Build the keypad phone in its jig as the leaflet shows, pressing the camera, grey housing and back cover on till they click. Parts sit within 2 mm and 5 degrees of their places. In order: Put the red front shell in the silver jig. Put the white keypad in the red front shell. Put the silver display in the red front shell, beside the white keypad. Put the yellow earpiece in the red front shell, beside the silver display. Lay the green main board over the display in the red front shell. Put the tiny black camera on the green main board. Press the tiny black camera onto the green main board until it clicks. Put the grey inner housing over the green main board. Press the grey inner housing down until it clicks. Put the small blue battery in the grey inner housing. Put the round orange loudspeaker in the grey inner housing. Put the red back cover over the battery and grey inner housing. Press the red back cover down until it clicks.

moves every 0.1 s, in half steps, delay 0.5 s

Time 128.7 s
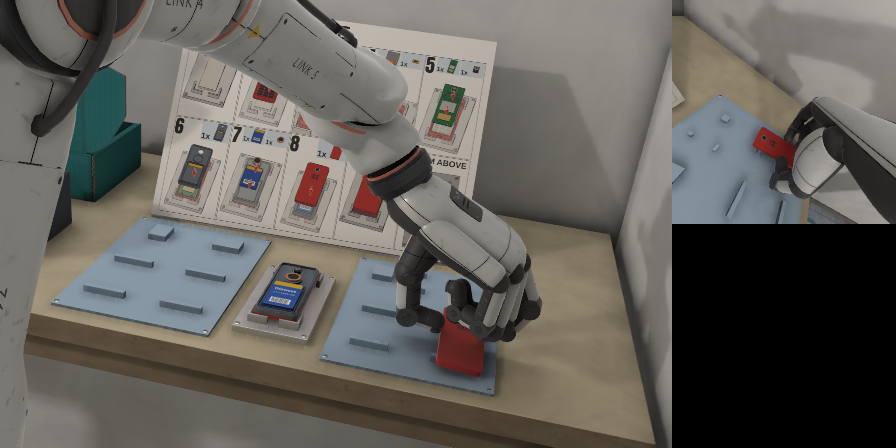C525 R545619437502600500598498480017t524539654i524594656m509561601r486557590l470556581e464517354

hold
Ri500500499
hold
R497494499t499494500i499505499
R490488498t499491502i499509502
R486486498498500501500
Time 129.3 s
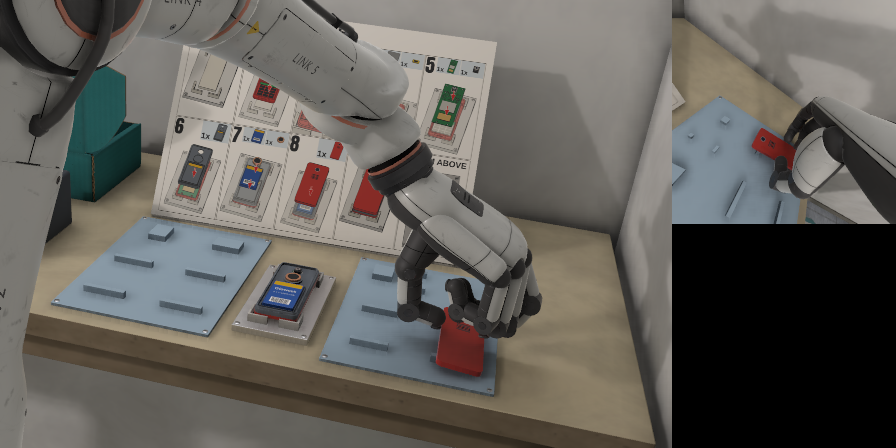C525 R545618437502600499598498480016t524540655i524594657m509561606r486557594l469556584e464517353

R488486497
R493488499
R495492498
hold
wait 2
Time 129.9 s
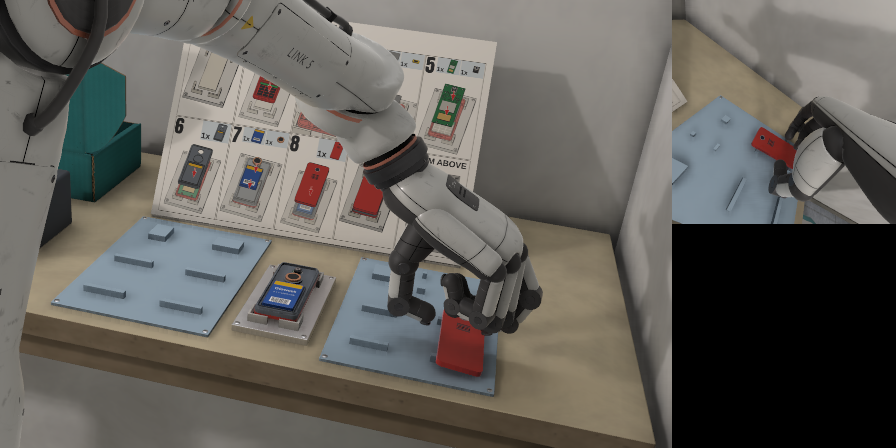C525 R543616437501600499598498480029t523532656i523602658m509561606r486557594l469556584e463516353

hold
hold
hold
R511508499502500508500
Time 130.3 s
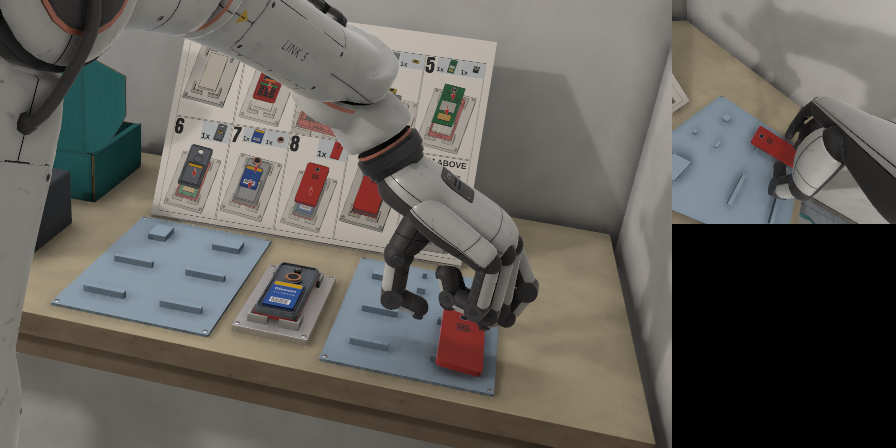C525 R542615437501600499598499480030t523531657i523602658m509561606r486557594l469556584e463516352

R523518498503498514500
R525524497503498514500
R518524496503498512500
R508516498
R502508499
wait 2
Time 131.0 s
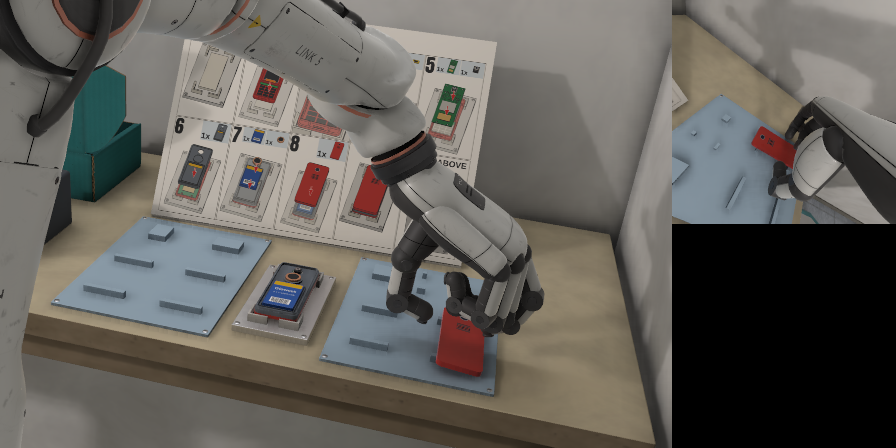C525 R545618437494600499598506481030t523531657i523603658m509561606r486557594l469556584e466517354

R499498498
hold
Rt500503498i500497498
Rt501505498i501495498
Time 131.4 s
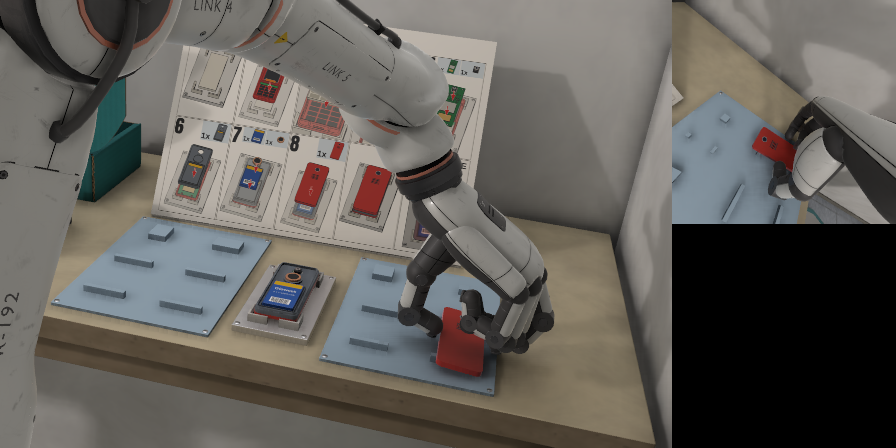C525 R546622437490600501598510482030t523531657i523603658m509561606r486557594l469556584e467518355

hold
Ri501495500
Ri500499500
Rt500504499i500498499m500500496r500500497l501500498
R499498498m500499495r500500496l501501496
R499492498t500504499i500497499r500500496
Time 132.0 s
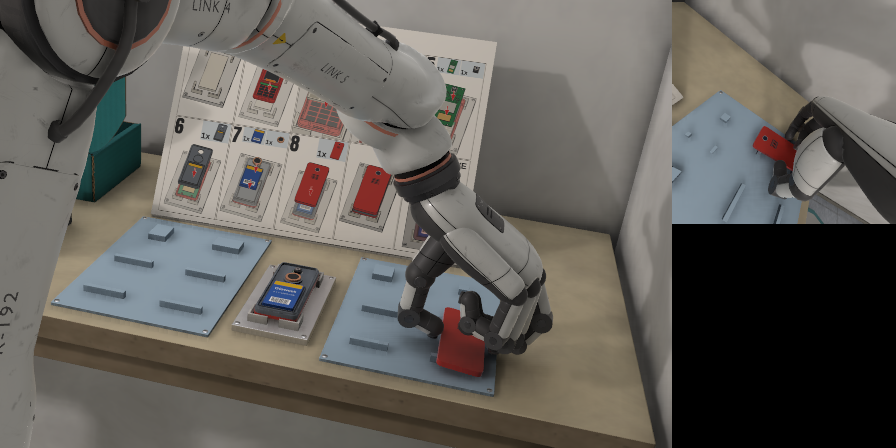C525 R546622437491600501598509482025t523534655i524599656m509561606r486557594l469556584e467518355

R499486498m500500495r500500496l501501496
R499484498m500500496r500500496l500501497
R499484498m500500496r500501496l500501497
R500488500m500501497r500501497l500501497
R500492500
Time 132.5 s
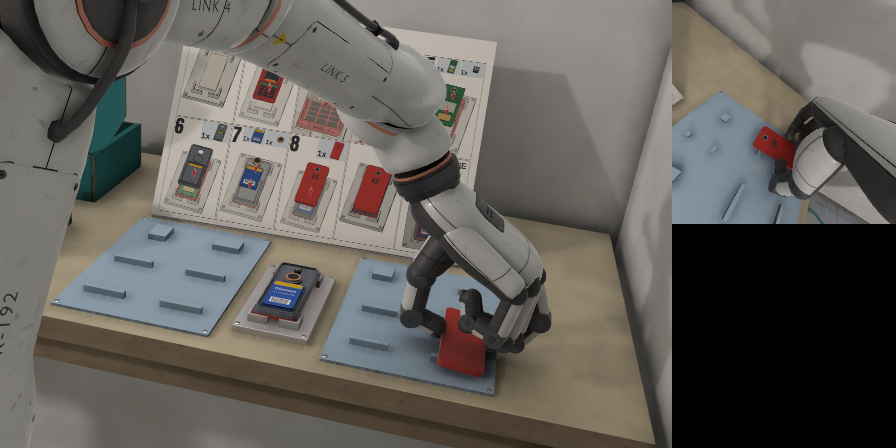C525 R546621436491600501598509482023t523535655i524598656m509561602r486557591l470556582e467518354

Rm500502498r500502498
hold
hold
R493486499
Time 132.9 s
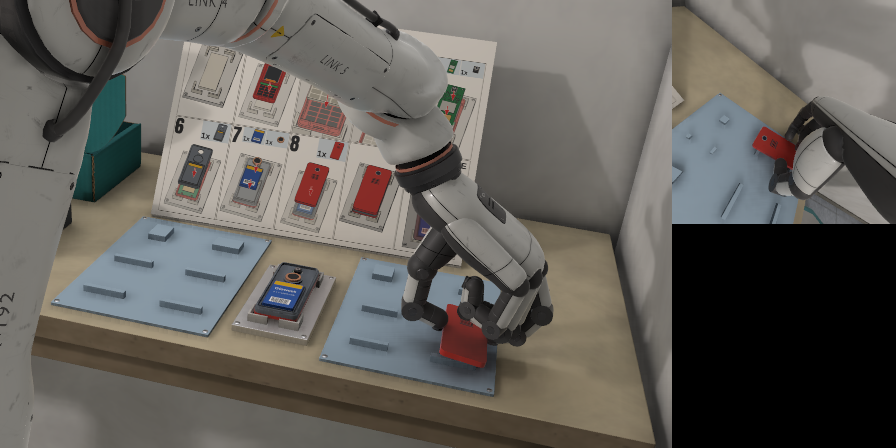C525 R546618436491600501598509482023t523536655i524598656m509561597r486558586l469558577e467517354

R484472503
R462454510501500497500
R441450516502500495500
R420460523501500493500
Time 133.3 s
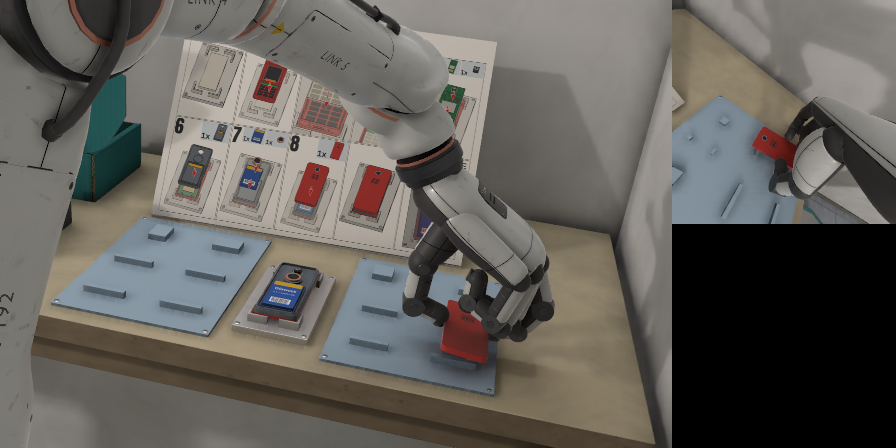C525 R546618437491600501598509482024t523536655i524598656m509563594r486560584l469558576e467517354

R407480528501500493500
R403494530500500491500
R401500530502500490500
R400504531503500492500
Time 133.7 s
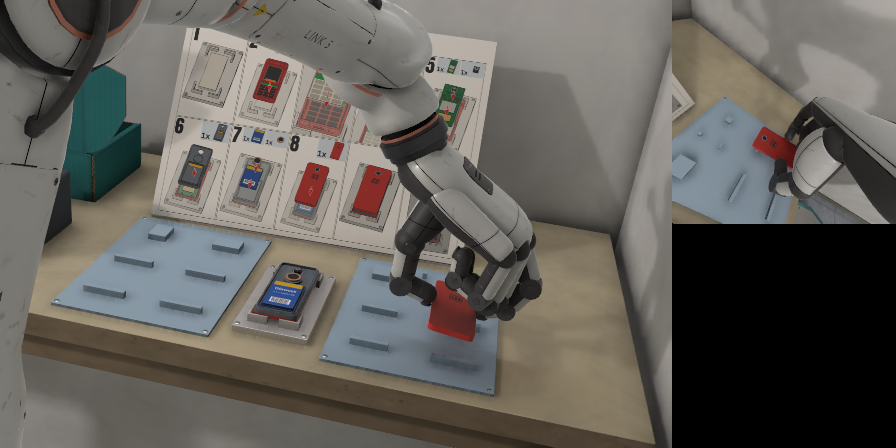C525 R539610439493600502598507482024t523536655i524598656m509563594r486560584l469558576e463516350

R405508529502500495500
R422524523500500496500
R440536518501500497500
R461534512
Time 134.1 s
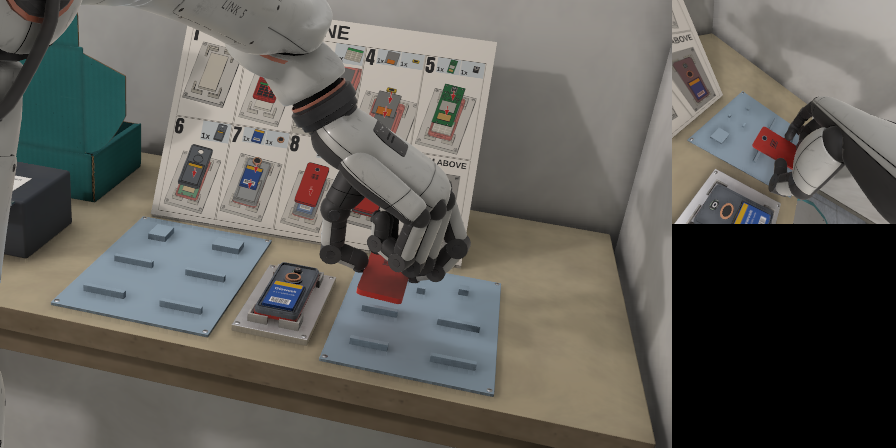C525 R518607445501600503598499482024t523536655i524598656m509563594r486560584l469558576e456515349

R478526506
R492514502
R496508500
R499502498500500500500
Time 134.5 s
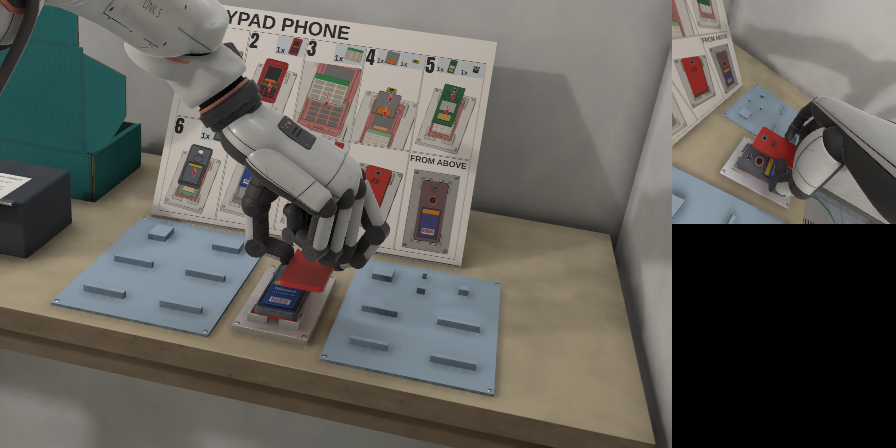C525 R501611451507600504598494481024t523536655i524598656m509563594r486560584l469558576e453515352

hold
hold
hold
hold
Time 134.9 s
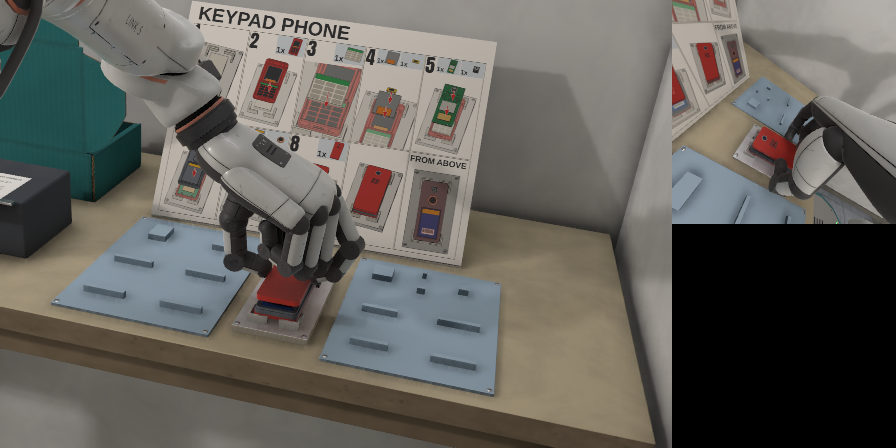C525 R498615452506600504598495481024t523536655i524598656m509563594r486560584l469558576e453516354

R499504498504500503500
R497508499506498504500
R499508498
R501504497503500501500
R501502497
hold
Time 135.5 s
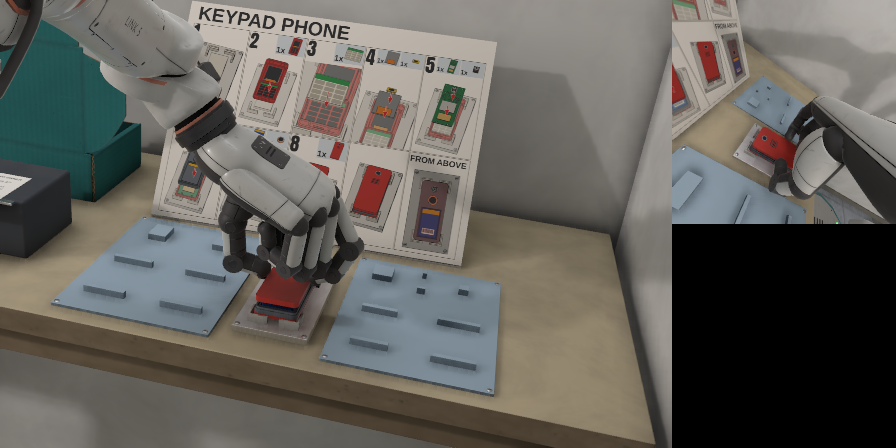C525 R498616452505600505598496481024t523536655i524598656m509563594r486560584l469558576e453516354

hold
Rt500502500i500498500
Rt499500500i500499500
Rt500499500i500501500
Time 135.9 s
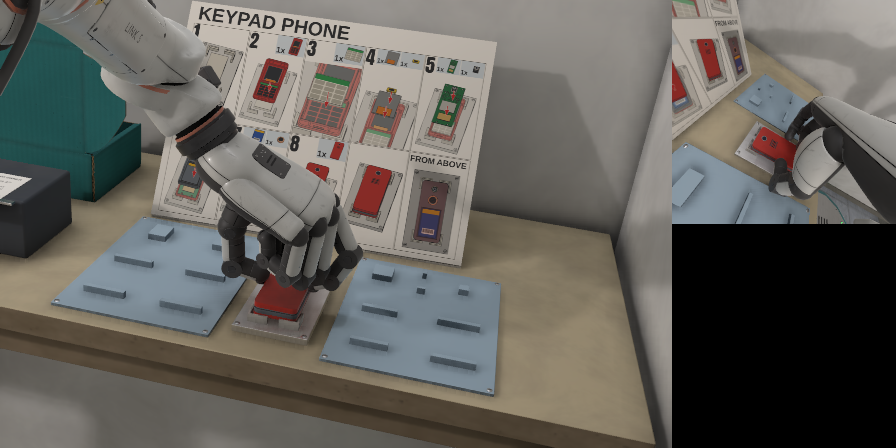C525 R498618452504600507598497482024t523536655i524598656m509563594r486560584l469558576e453516353

Rt500498500i500502500
Rt500497500i500503500
hold
Rm500499505r500498504l500499502
Rm500499508r500497505
R500494500m500500508r500497505l500499502
R500488500m500500506r500498504l500500502
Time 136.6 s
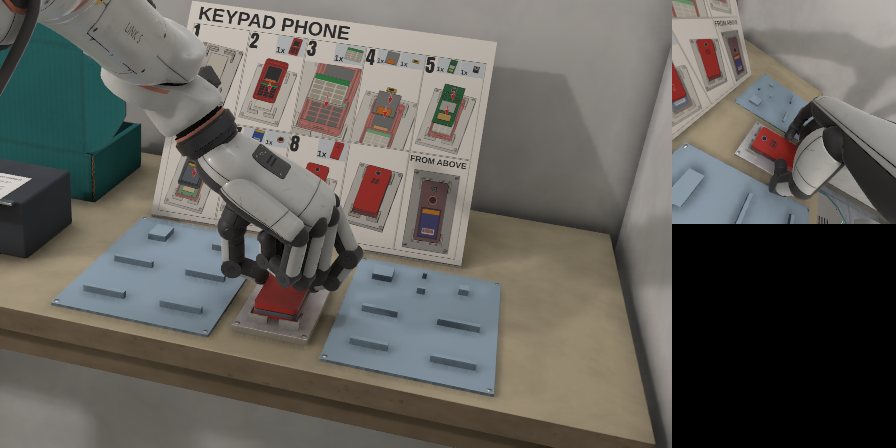C525 R498618452504600507598497482026t523534655i524599657m509563594r486560584l469558576e453516353

R501486497r500500503l500500502
R501490497r500500503l500500502
R501494497r500501502l500500502
Rm500500501r500501502l500500502
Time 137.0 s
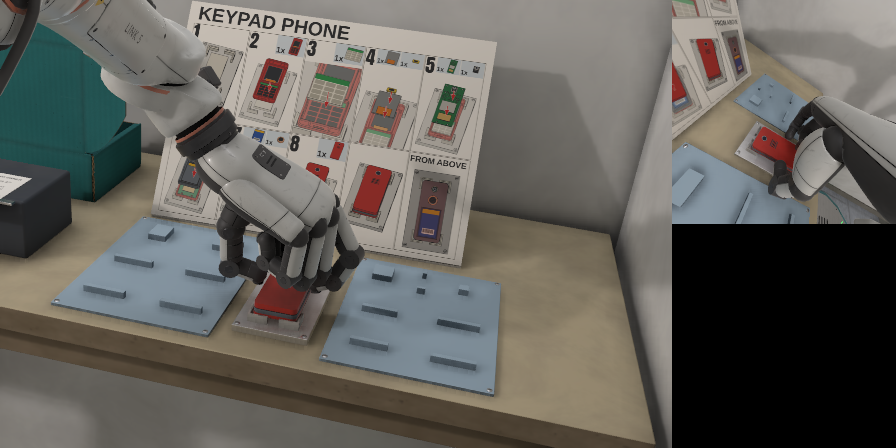C525 R498618452504600507598497482028t523532655i524601657m509562600r486557588l469557578e453516353

Rl501500502
R500498500l501500502
hold
Rt501507500i500495500l501499502
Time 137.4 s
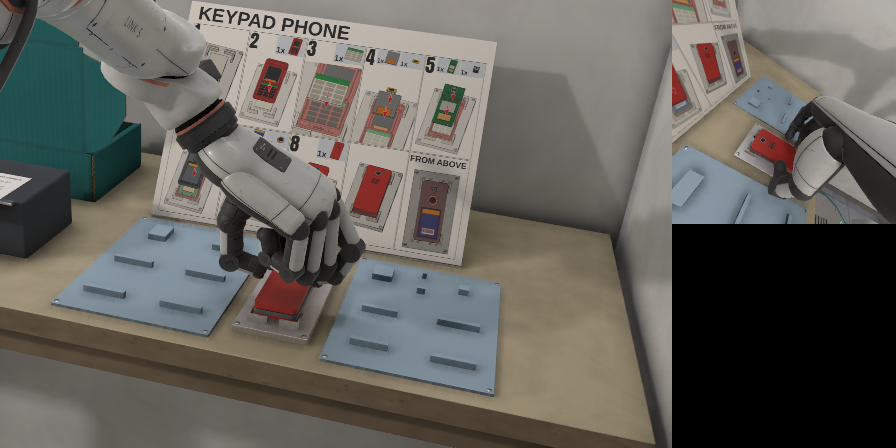C525 R498615452504600507598497482028t523532655i524601657m509562605r486556592l469557580e453515352

Ri501490500
Rt501506500i501495500
Rt500503500i500495500
Ri500498500
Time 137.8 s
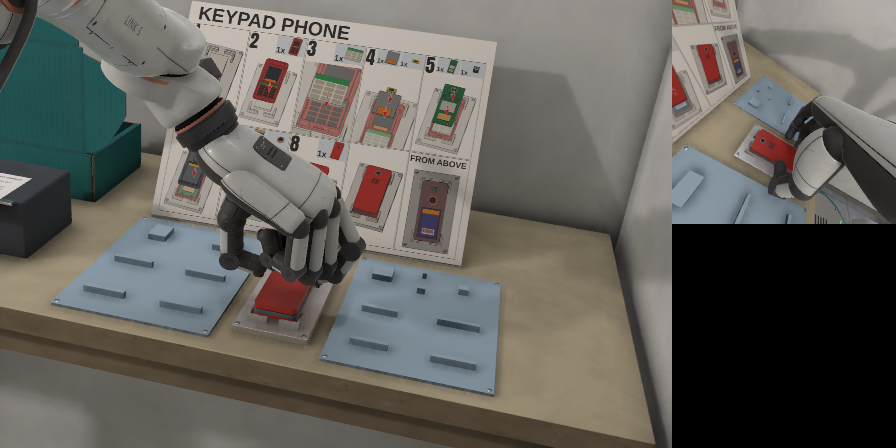C525 R498615452504600507598497482028t523532655i524601657m509562606r486557593l470557583e453516353

Rt500502500
Rt500498499i500498499
Rt500501499i500496499m500500497r500500498l500500498
R501498497498500501500t500499500i500499500m499500500r499500500l500499500
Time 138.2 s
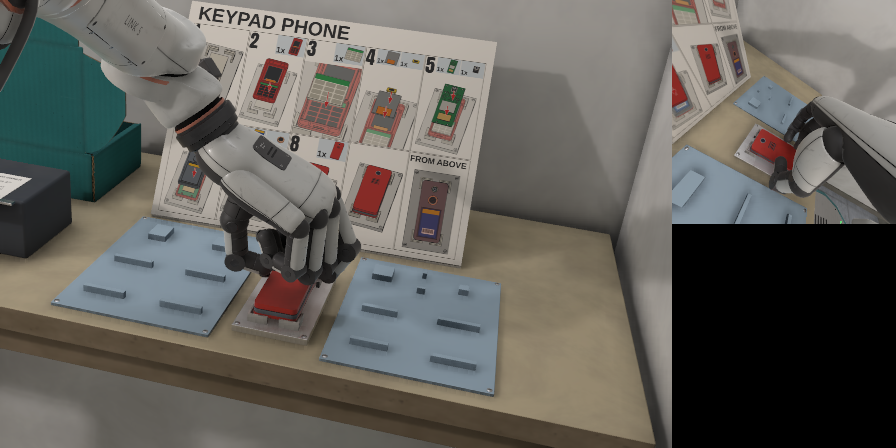C525 R498615452504600507598497482017t524539655i524594657m509562606r486557593l470556584e453516353

R504498498493500504500t500503499i500498499m500500498r500500499l500500499
R504500500489500505500t501502500i500502500m500500502r500500501l500500501
R504500500490500503500t500501500r500500501l500500501
Rt500500501
hold
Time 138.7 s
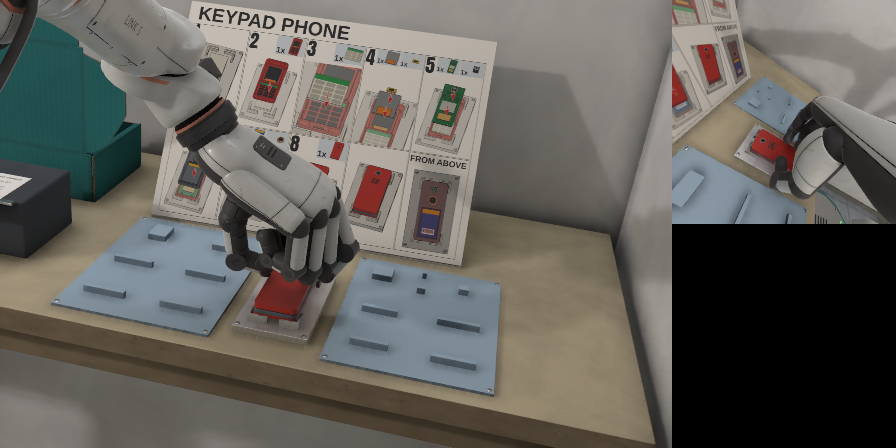C525 R498615452504600506598497482014t524540654i525590656m509562604r486557592l470556583e453516353

R501498497500500500500
hold
R500498500
R500502500
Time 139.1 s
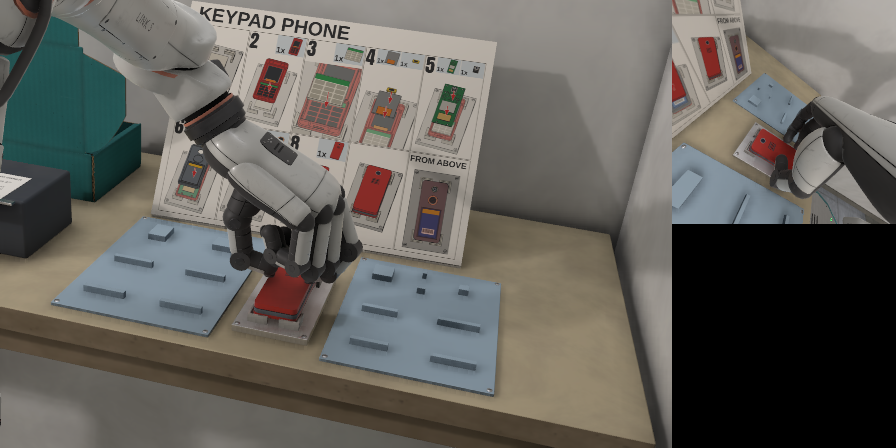C525 R498615452502600500598498482014t524542654i525591656m509562605r486557593l470556584e453517356

R501508497
R501514497
R501516497
R499520498
R499526498
R501530497t501501501
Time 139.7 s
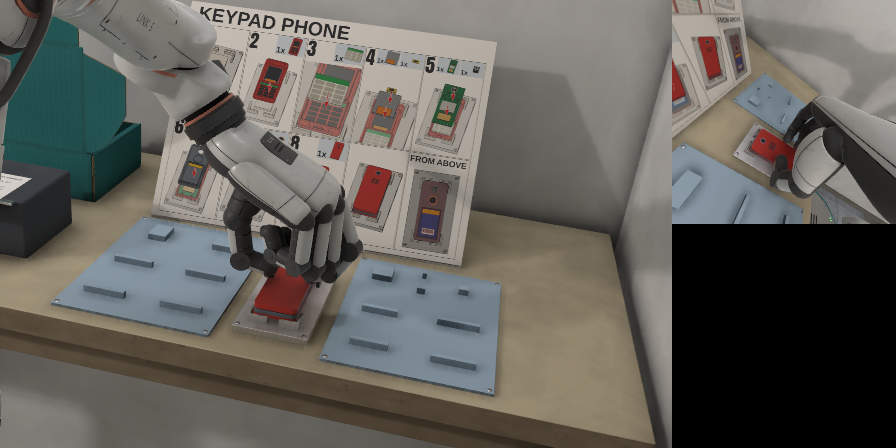C525 R498616452502600500598498482014t524542655i525592656m509562606r486557594l470555584e453517356

R501532497t501505500i500495500m500500497r500501498l501500498
Rt502511498i502490498m500499495r500500496l501500496
Rt503518495i503484495r500500496
R500524496t503517495i503486495m500500495r500500496l501501496
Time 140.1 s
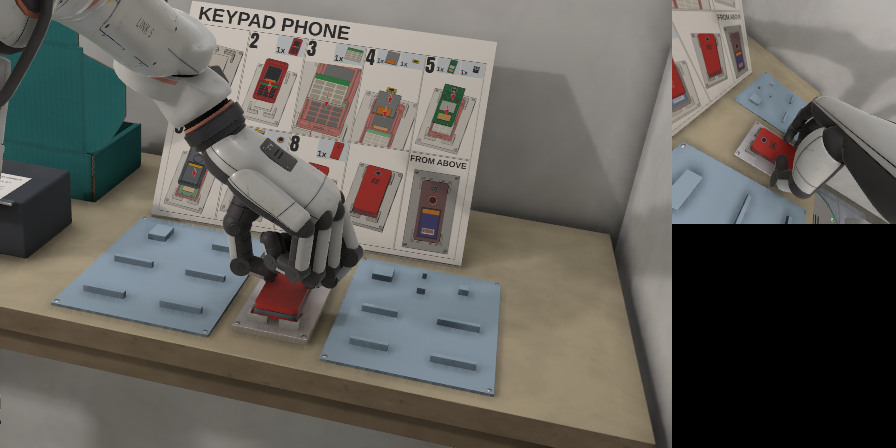C525 R498617452502600501598498482014t524542653i525592655m509562606r486557594l470555584e453517357

R500508496t501508500i500493499m500500495r500500496l501501496
R498490496t500496504i499503504r500501496
R494474496t499492504i498506504m500500496r500501496l500501497
R489466496t499491503i498508503m500500496r500501496l500501497
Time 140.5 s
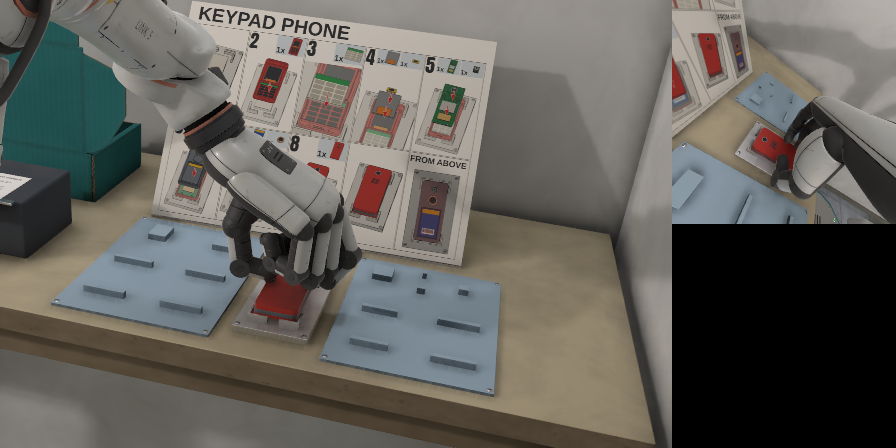C525 R498618452502600501598498482005t524547651i526586653m509561602r486557591l470556582e453517357

R488470497t499490504i498509504m500500508r499500507l500499506
R488482497t499491503i498508503
R490490498m500500509
Ri500502500r500500503l500500503
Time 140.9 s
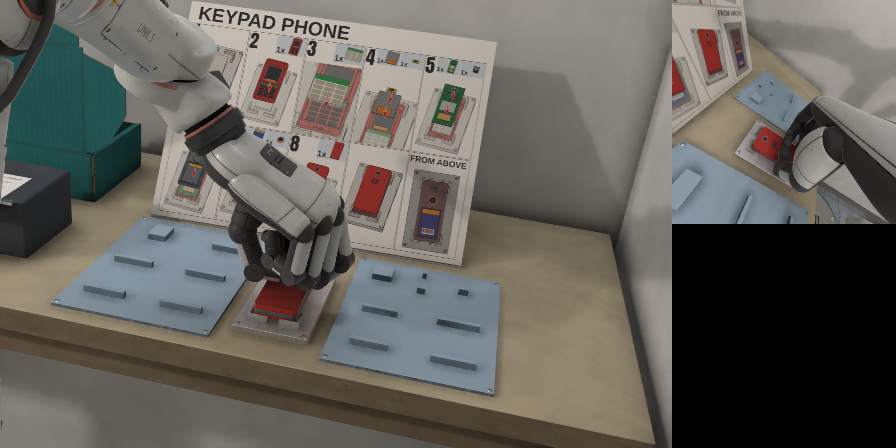C525 R498617452502600500598498482000t526556650i527579652m509561596r486557586l470557577e453517356

Rm499501502r500500502
hold
Rm500501501
hold
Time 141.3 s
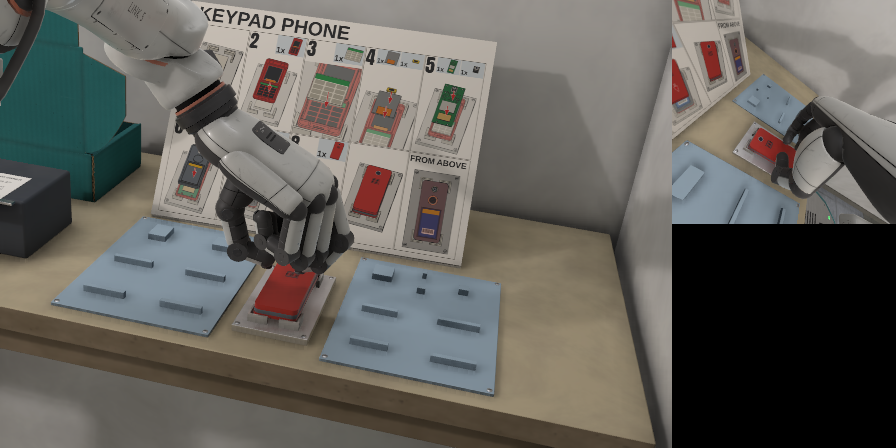C525 R496612452502600500598498482010t524544655i525590656m509561603r486557591l470556582e452516355

hold
R499484498t500494500i499505500
R500468496t499489502i498511502
R497446490t496485511i497515512
R495430480t497486518i498517521
R489420463t501487518i499512517
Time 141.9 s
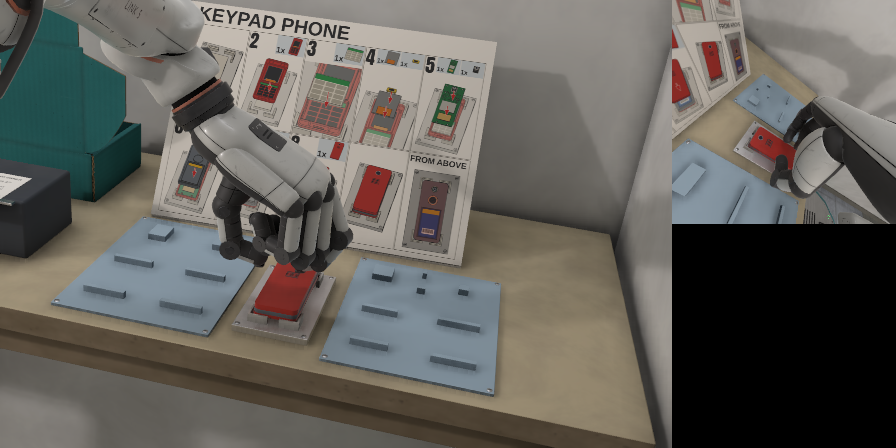C525 R495612452502600500598498482013t524542655i525591656m509562605r486557594l469556584e452516355

R483426448t501493510
R481440443
R483452446t501499501
R488468461t500499500
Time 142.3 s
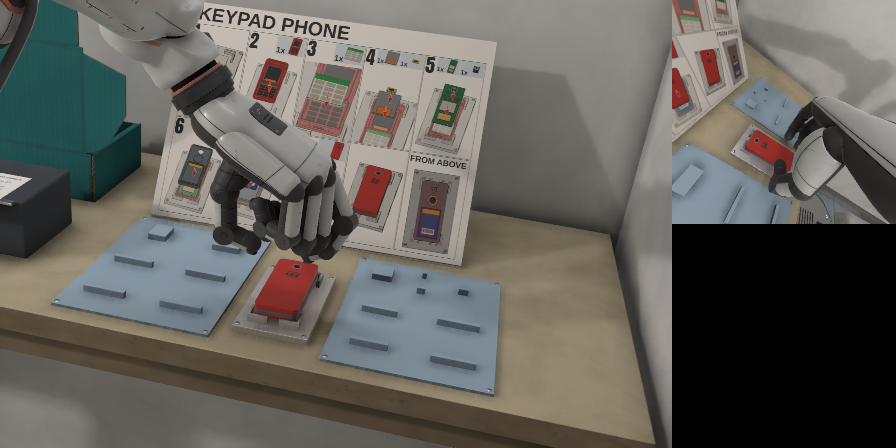C525 R495604451502600500598498482034t522529662i522606665m509562605r486557594l469556584e452515350

R492480475t499499500
R497488486
R499494494
R501498497
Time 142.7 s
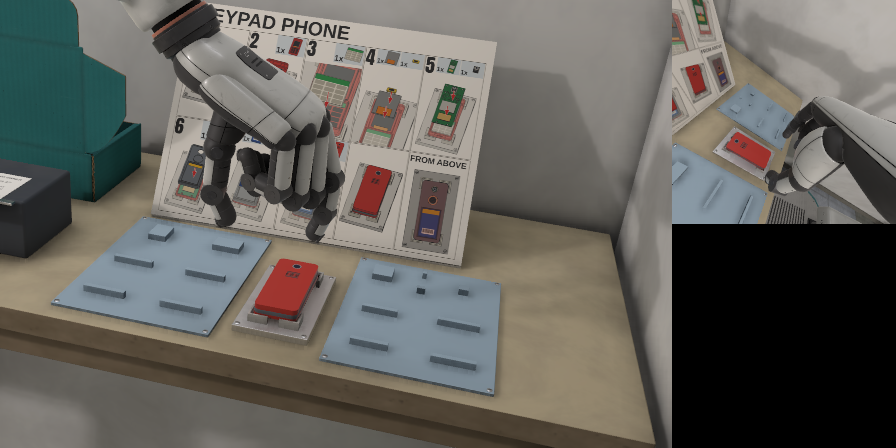C525 R491589440502600501598498482048t522519677i521615678m509562605r486557594l469556584e451512336

hold
hold
hold
hold
